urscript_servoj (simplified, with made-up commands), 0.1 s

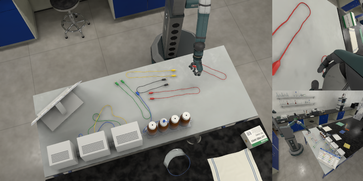R joints 99 50 92 9 -50, -49 -610 62, -46 1 -89, 49 -83 -27, 13, tips 17 27 106, 18 67 107, 6 44 74. Torso joints 661. Base. Camera -486 -1571 1943, 1 41 -91, 100 -8 -3
servoj([1.7235, 0.8641, 1.6047, 0.1544, -0.8694])
rq_move(221)
set_thumb([0.017, 0.027, 0.106])
set_index([0.018, 0.067, 0.107])
set_middle([0.006, 0.044, 0.074])
set_torso([0.661])
set_base([0.000, 0.000, 0.0000])

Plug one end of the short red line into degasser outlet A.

servoj([1.7220, 0.8649, 1.6032, 0.1554, -0.8679])
set_thumb([0.017, 0.028, 0.106])
set_index([0.017, 0.067, 0.107])
set_middle([0.007, 0.043, 0.075])
set_base([0.018, 0.000, -0.0211])
